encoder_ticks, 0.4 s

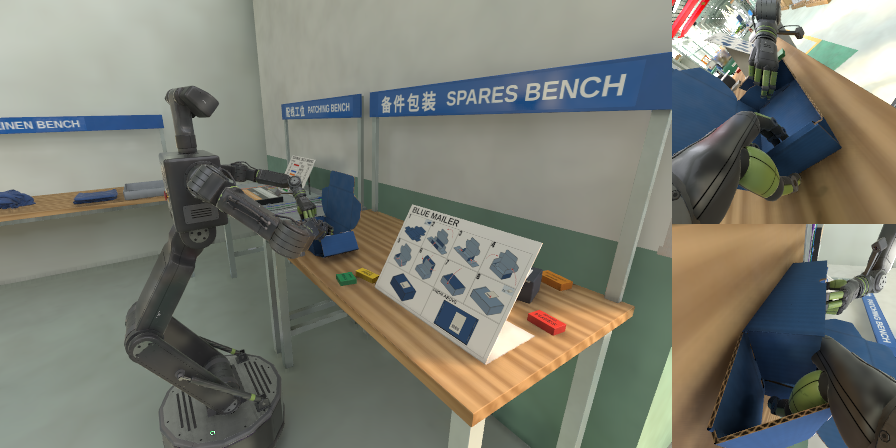R joints 47 55 -76 110 20 -20 -19, 515 -138 40, 81 -1 -59, 5 100 5, 37, tips 15 21 124, 24 73 125, 6 73 126, -10 40 66, -22 39 60. L joints 74 41 -89 79 122 -54 -72, 506 118 53, 4 -14 -99, 3 99 -14, 44, tips 15 -19 124, 24 -78 125, 6 -78 125, -10 -40 62, -22 -39 59. Torso joints 454. Base. Camera -119 -1263 543, 47 83 -31, 86 -50 -3
2584,2670,1185,3304,2273,1820,1831,37,15,21,124,24,73,125,6,73,126,-10,40,66,-22,39,60,2894,2517,1031,2951,3436,1435,1234,44,15,-19,124,24,-78,125,6,-78,125,-10,-40,62,-22,-39,59,454,0,0,2048

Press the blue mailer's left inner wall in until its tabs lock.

2581,2661,1186,3284,2265,1831,1827,37,15,21,124,24,73,125,6,73,126,-10,40,66,-21,39,60,2884,2504,1024,2926,3438,1424,1229,42,15,-19,124,24,-77,126,6,-77,125,-10,-41,69,-21,-39,59,454,0,0,2048
